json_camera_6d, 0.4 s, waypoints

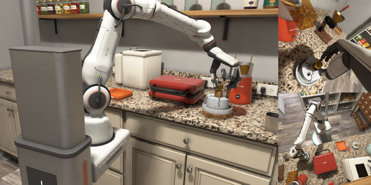R 413 -35 1096, -1 96 28, 96 9 -26, 40, tips 20 34 177, 34 96 178, 9 96 178, -14 57 93, -30 55 85. Base. Camera 425, 1 -96 -28
{"arm": {"position": [0.413, -0.035, 1.096], "rotation": [0.274, -0.269, 0.923, 0.962, 0.091, -0.259], "gripper": 0.040, "thumb": [0.020, 0.034, 0.177], "index": [0.034, 0.096, 0.178], "middle": [0.009, 0.096, 0.178], "ring": [-0.014, 0.057, 0.093], "little": [-0.030, 0.055, 0.085]}, "base": [0.000, 0.000, 0.000]}

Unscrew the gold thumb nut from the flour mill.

{"arm": {"position": [0.389, -0.039, 1.109], "rotation": [0.288, -0.263, 0.921, 0.958, 0.088, -0.274], "gripper": 0.038, "thumb": [0.021, 0.038, 0.176], "index": [0.034, 0.095, 0.177], "middle": [0.009, 0.096, 0.178], "ring": [-0.014, 0.057, 0.093], "little": [-0.030, 0.056, 0.084]}, "base": [0.000, 0.000, 0.000]}
